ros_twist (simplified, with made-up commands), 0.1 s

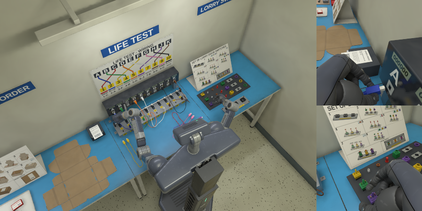R 395 -511 175, 50 41 -76, 64 -77 0, 12, tips 15 28 124, 15 66 125, 7 43 74, -10 40 66, -21 39 60. L 719 235 176, 65 -1 -76, -1 -100 0, 1, tips 16 -35 124, 16 -57 125, 7 -45 63, -10 -43 56, -22 -42 51. Base. Camera -351 401 1855, 48 -25 -84, -53 -85 -5

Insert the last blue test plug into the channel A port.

right_twist: {linear: {x: 0.000, y: 0.000, z: 0.000}, angular: {x: 0.00, y: 0.00, z: 0.00}}
right_gripper: {position: 0.011}
right_thumb: {thumb_x: 0.000, thumb_y: 0.000, thumb_z: 0.000}
right_index: {index_x: 0.000, index_y: 0.000, index_z: 0.000}
right_middle: {middle_x: 0.000, middle_y: 0.000, middle_z: 0.000}
right_ring: {ring_x: 0.000, ring_y: 0.000, ring_z: 0.000}
right_little: {little_x: 0.000, little_y: 0.000, little_z: 0.000}
left_twist: {linear: {x: 0.016, y: -0.004, z: 0.000}, angular: {x: -0.09, y: 0.44, z: 0.27}}
left_gripper: {position: 0.000}
left_thumb: {thumb_x: 0.000, thumb_y: 0.000, thumb_z: 0.000}
left_index: {index_x: 0.000, index_y: 0.000, index_z: 0.000}
left_middle: {middle_x: 0.000, middle_y: 0.000, middle_z: 0.000}
left_ring: {ring_x: 0.000, ring_y: 0.000, ring_z: 0.000}
left_little: {little_x: 0.000, little_y: 0.000, little_z: 0.000}
cmd_vel: {linear: {x: 0.000, y: 0.000}, angular: {z: 0.00}}
